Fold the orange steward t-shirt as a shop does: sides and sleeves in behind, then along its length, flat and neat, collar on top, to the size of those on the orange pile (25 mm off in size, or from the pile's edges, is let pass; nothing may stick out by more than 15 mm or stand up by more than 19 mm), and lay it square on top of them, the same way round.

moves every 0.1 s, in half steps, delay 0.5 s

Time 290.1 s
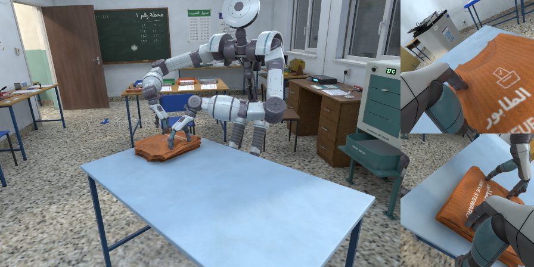C520 R428644680483597517567524430069t521513653i530603654m506603654e417558795 L462646622499600500576501565114t522508652i529378656m506369654e598602616

hold
Lt499500500
R500498500 L500500497
R500494500 L500496497
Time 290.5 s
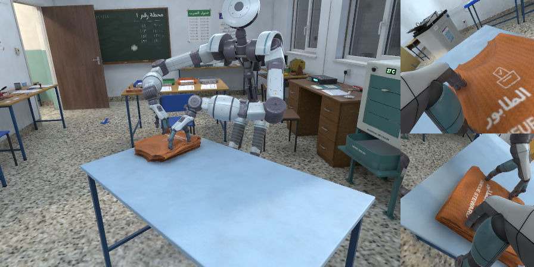C520 R428644680483597517567524430069t521513653i530603654m506603654e417558795 L462646622499600500576501565118t522508652i530370654m506370655e598602616

R499490499 L500494500i500497499
R499486499 L500490500i500499500
R499482499 L500488500t500504500i500501500
R500478500 L500484500t500505500
R499474499 L500484500m501500500
R497474494500494500500 L500482500
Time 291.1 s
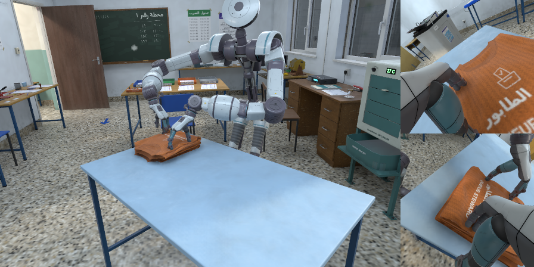C520 R428643680483597517567524430069t521513653i530603654m506603654e417558796 L462646622499600500576501565119t522508652i530369653m505370655e598602616

R494472486500484500500 L503480500
R488474475500478500500 L508480497
R484472462500476500500 L517480494e514486488
R481474451501474499500 L524480492
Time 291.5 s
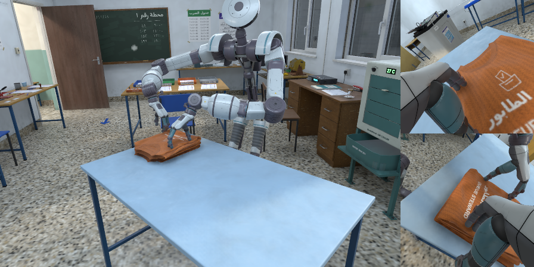C520 R427638680483597517567524430069t521513653i530603654m506603654e417557796 L463643622499600500576501566119t521514652i530371653m506370655e597601615

R478476442501474499500 L530480492
R476480438500474500500 L534480494
R476484438501476501500e496504424 L538480489
R478484440501474501500e497500425 L535482492
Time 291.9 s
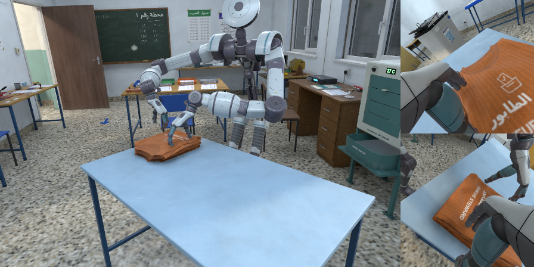C520 R425633675481597514576524439069t521513653i530603654m506603654e416557791 L464639621499600500575501566119t521513652i530370653m506370655e599599614

R479490444501474501500e501502426 L530488492
R481494445499472501500e504504429 L520492497
R479496444499472501500 L511492497
R481498445500472500500 L506498500
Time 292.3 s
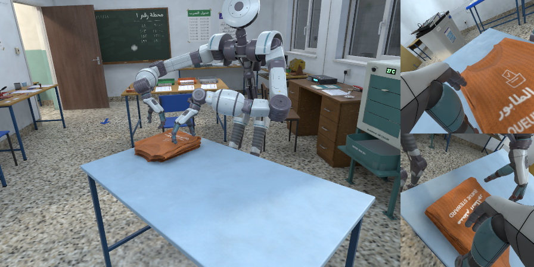C520 R420628662479597511586524456069t521513653i530603654m506603654e415558777 L472634620499600500575501566119t521513652i530370653m506370655e605597612

R479498444501472501500 L501500499
R479496441501470501500
R480498442501470501500
R483498445499474501500
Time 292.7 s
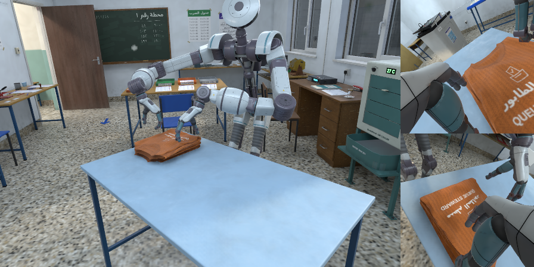C520 R416627652477597507593524471069t521513653i530603654m506603654e415559762 L475633619499600500576501566119t521513652i530370653m506370655e609596611

R483498451499478501500
R486500459499482501500e514490445
R489500468501486501500e512486453
R493498479500490503500e506490470
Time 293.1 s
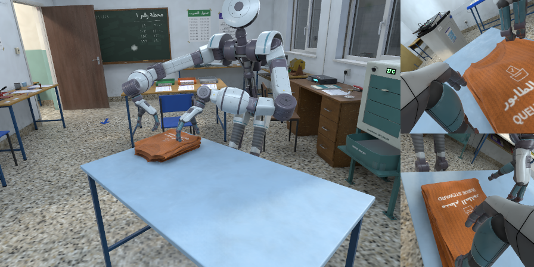C520 R412627639477597502597524493069t521513653i530603654m506603654e418560746 L476633619499600500575501566119t521513652i530370653m506370655e609596611

R497502489
R497498494499498501500
hold
R500500500
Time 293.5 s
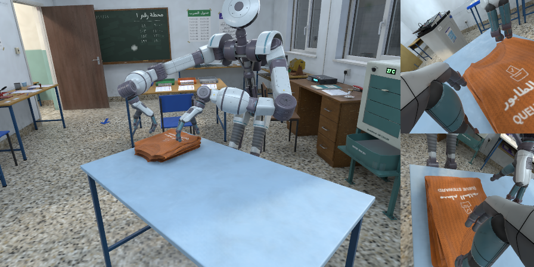C520 R409626632476597499597524504069t521513653i530603654m506603654e421558734 L475633619499600500576501566119t521513652i530370653m506370655e609596611

hold
hold
R497500500
R494502500
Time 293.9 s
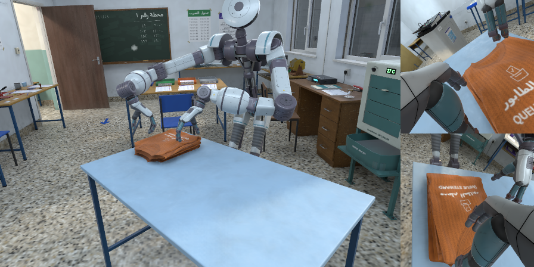C520 R409626630476597498597524506069t521513653i530603654m506603654e422558732 L476633619499600500576501566119t521513652i530370653m506370655e609596610

R489506500
R480510500500502500500
R475514501
R470516499500504500500
R469518501
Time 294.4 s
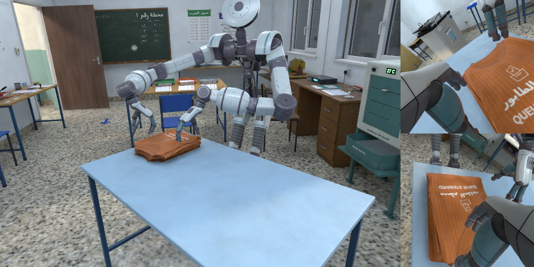C520 R408627630475597498597525506069t521513653i530603654m506603654e422558732 L476633619499600500576501566119t521513652i530370653m506370655e609596610

R469520503500504500500
R473520505
R477522503500504500500
R480520503
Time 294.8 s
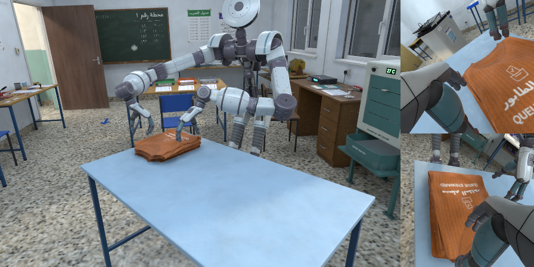C520 R404629630476597498597524505069t521513653i530603654m506603654e422558730 L476633619499600500576501566119t521513652i530370653m506370655e609596610

R483522506501504501500
R486522506500504503500
R486524506499506501500
R489522506
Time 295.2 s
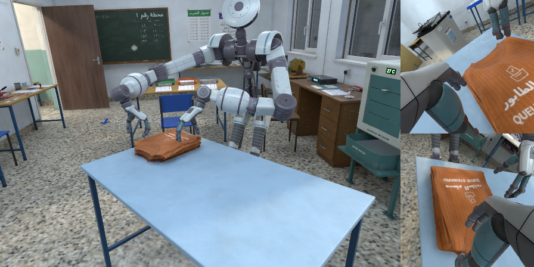C520 R398633631476597499597524503069t521513653i530603654m506603654e423560728 L476633619499600500576501566119t521513652i530370653m506370655e609596610

R490520507500502500500
R492520506
R492520506500502500500
R493518504
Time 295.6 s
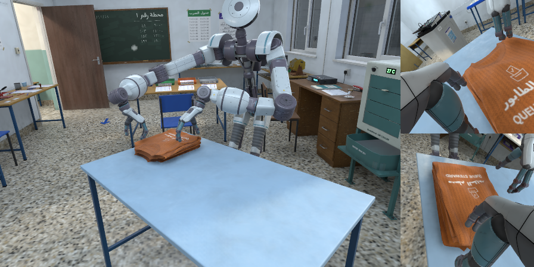C520 R395637632475597500597525500069t521513653i530603654m506603654e424561728 L476633619499600500576501566119t521513652i530370653m506370655e609596610

R494512506
R496508504
hold
hold
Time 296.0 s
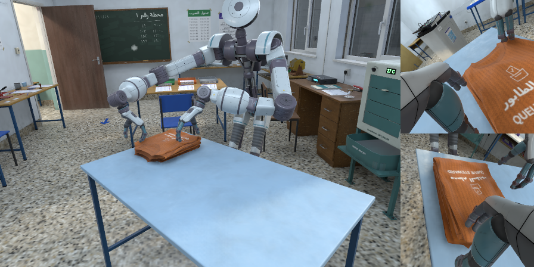C520 R393641633476597500597524498069t521513653i530603654m506603654e425563728 L476633619499600500576501566119t521513652i530370653m506370655e609596610

hold
R500500500
hold
hold
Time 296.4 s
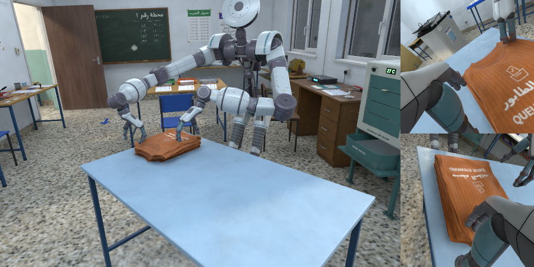C520 R392644634476597500597524498069t521513653i530603654m506603654e425564728 L476633619499600500576501566119t521513652i530370653m506370655e609596610

hold
R500502500
R500504500
R499504499
R497504500
hold
R500504500
R500504500i500499501
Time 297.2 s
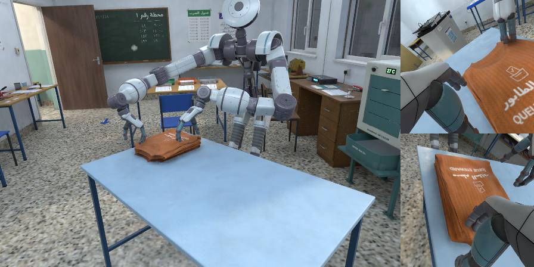C520 R392644634476597500597524498069t521513653i530603654m506603654e425564728 L476633619499600500576501566119t521513652i530370653m506370655e609596610

hold
Ri499499501
hold
R499502499
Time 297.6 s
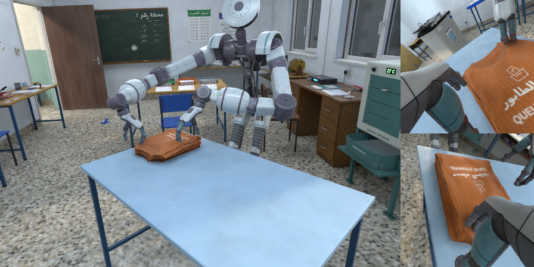C520 R392645634476597500597524498069t521513653i530603654m506603654e425564727 L476633619499600500576501566119t521513652i530370653m506370655e609596610

R497504500i500499499
hold
R499502501
R497500503m500499501
R496502504
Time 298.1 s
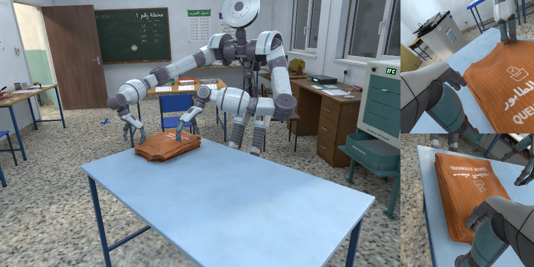C520 R392645634476597500597524498069t521513653i529602655m506603654e425565727 L476633619499600500576501566119t521513652i530370653m506370655e609596610

R496502504
R496502504
R493502504i501500500
R493502504
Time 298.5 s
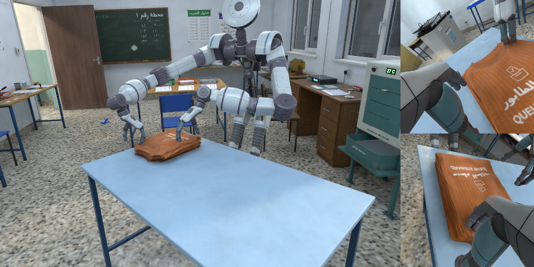C520 R391645634476597500597524498069t521513653i529602654m506603655e425565727 L476633619499600500576501566119t521513652i530370653m506370655e609596610

R494502506
R496502504
R496502504i500500501
hold
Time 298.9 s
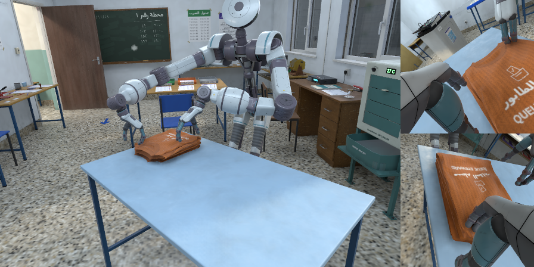C520 R391645635476597500597524498068t521513653i530602654m506602655e425565728 L476633619499600500576501566119t521513652i530370653m506370655e609596610

R497502503m501500499
Ri500499500
hold
R497502500
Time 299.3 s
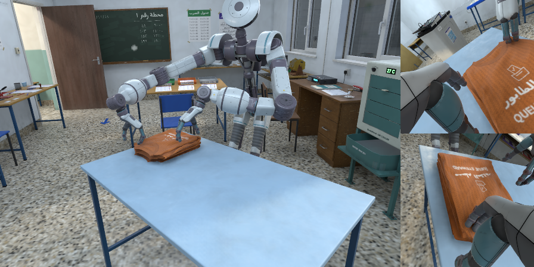C520 R390645636476597500597524498069t521513653i530603655m506602655e425565728 L476633619499600500576501566119t521513652i530370653m506370655e609596610

hold
Rm499500500
R500502500i500499499
Rm499500501
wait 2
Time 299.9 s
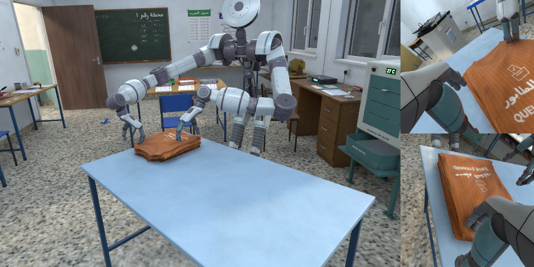C520 R390645636476597500597524498068t521513653i530602655m506602654e425565728 L476633619499600500576501566119t521513652i530370653m506370655e609596610

hold
Rm500501500 L496500499t500497501i500508501m500503500
L491500497t500494501i500512501m500507500
Ri500500501 L483500495501500499500t500491501i500513501m500510500
L474500492504500496500t500490500i500511500m500511500
L462500488506500494500t500490500i500510500m500511500
Rm501501500 L450502485507500493500t500490500i500510500m500510500
L443502484505500491500t500489500i500510500m500510500e436484500
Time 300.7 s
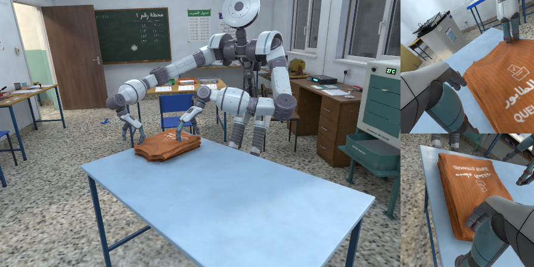C520 R390645636476597500597524498068t521513653i530602654m506602655e425565728 L475633619499600500576501566114t521510653i530378654m506373655e609596611

L442500483505500491500t500489500i500506500m500511500e434480500
L444500483507500493500t500489500i500505500m499511500
L447502483508500491500t500497500i500504500m500501500
L452502484508500491500t500501500i500501500m500501500
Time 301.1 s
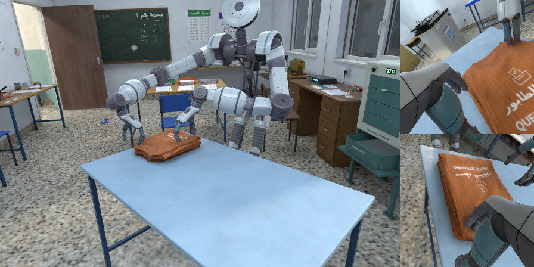C520 R390645636476597500597524498068t521513653i530602655m506602654e425565728 L468633617503600504575496565088t522498653i530392654m506387654e601595611

Ri500500499m499500500 L454500487507500493500t500499500i500501500m500502500
L462502488507498493500i500502500m500501500
L466502487507498493500t500490500i500507500m500503500
L467504488507500493500t500498500i500499500
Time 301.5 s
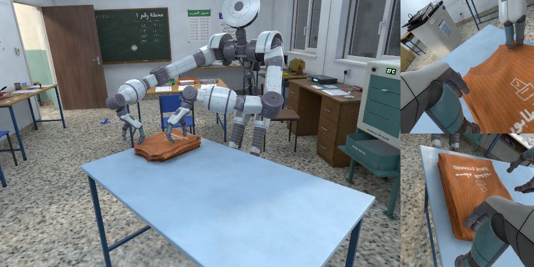C520 R390646636476597500597524498069t521513653i530602655m506603654e425565728 L457633614509599509575487565066t522486653i530400654m506399655e587592611

L471510489505500491500i500498500
Rm500500501 L473516491505500491500
Ri500500501 L476518491506500494500t500501500i500499500
L483520492506500494500
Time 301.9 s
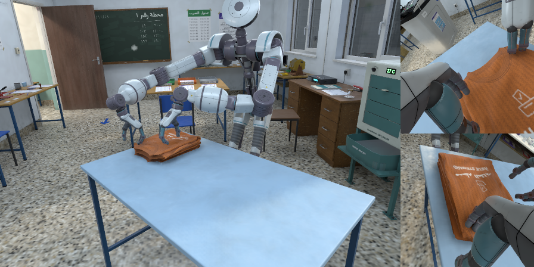C520 R390646636476597500597524498068t521513653i530602654m506602654e425565728 L450633612515598514574480565064t522485653i530402654m506399655e576589613

L490520496506500494500
L494520497
L499520499501500499500
L501520499
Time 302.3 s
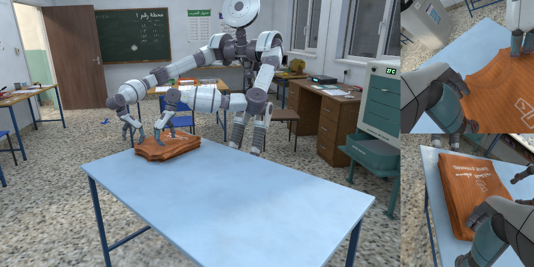C520 R390645636476597500597524498068t521513653i530602654m506602655e425565728 L445635610521596518572473563062t521483653i530401654m506401655e568587616

Rm500501500 L501516496e503500497
L500514497
Rm500501499 L500508497
L500506500
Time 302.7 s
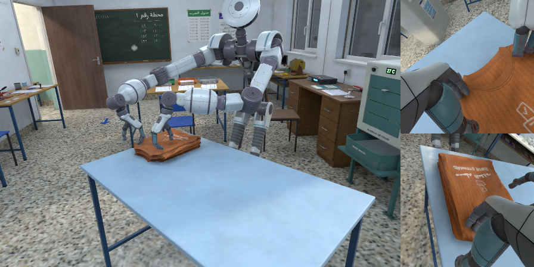C520 R390645636476597500597524498068t521513653i530602655m506602655e425565728 L443639609524595521571468562062t521483653i530401654m506401655e565587618

Ri501501499 L500504500
hold
Rm501500500 L500502500m500499500
hold
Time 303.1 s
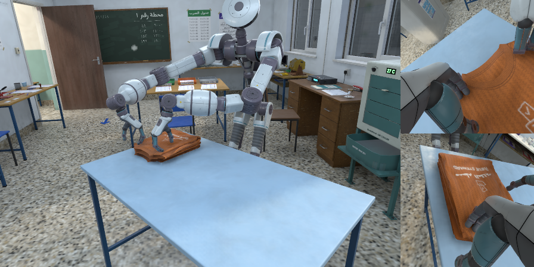C520 R390645636476597500597524498068t521513653i530602655m506602655e425565728 L443642608524595521571468562062t521483653i530401654m506401655e565587617

Rm500500501
Ri500500501
hold
hold
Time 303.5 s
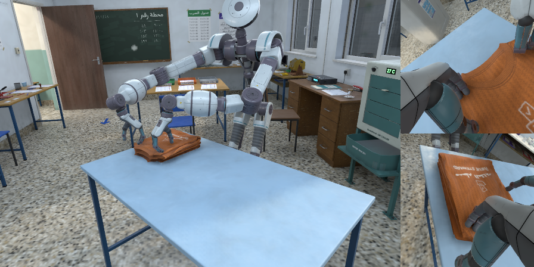C520 R390645636476597500597524498069t521513653i530603654m506602655e425565728 L443643608524595521571468562062t521483653i530401654m506401654e565588618

Ri499500500
hold
Lm499499500
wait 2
R500502497 L501500499
hold
R503502497 L503500497
R504502496m500501500 L501500496m501500500
Ri501500500 L501500496
R503502494 L503500497
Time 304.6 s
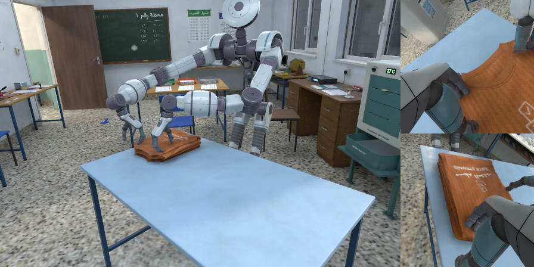C520 R390645636476597500597524498068t521513653i529602655m506602655e425565728 L443643608524595521571468562062t521483653i530401654m505400654e566588617

R503502494 L504502496
R504502496 L504502496
R504502496 L504500496
R504502496i499501500 L504500496
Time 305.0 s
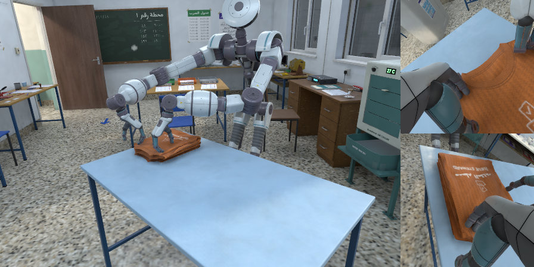C520 R390645636476597500597524498068t521513653i529602655m506602655e425565728 L444643608524595521571468562062t521483653i530401654m506400654e566588617

R504502493 L506500494
Rm499502500 L506502494m499500500
R504500496 L504502496
R503500497i500502500 L503502494
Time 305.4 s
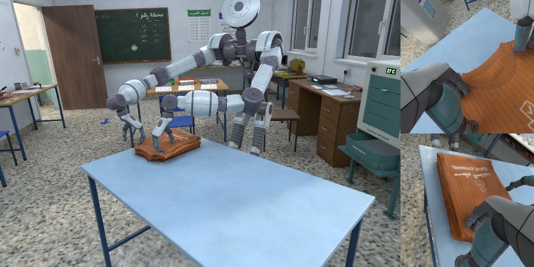C520 R391646635476597500597524498068t521513653i531601655m506602655e425565728 L444643607524595521571468562062t521483653i530401654m506401654e567588617

R503502497
hold
hold
hold
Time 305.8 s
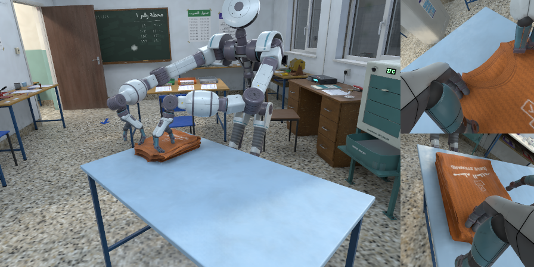C520 R391646634476597500597524498068t521513653i530601655m506602654e426565727 L445643606524595521571468562062t521483653i530401654m506401654e568588617

Rm501500500 Li500499500
Lm501500500
hold
Ri500502500
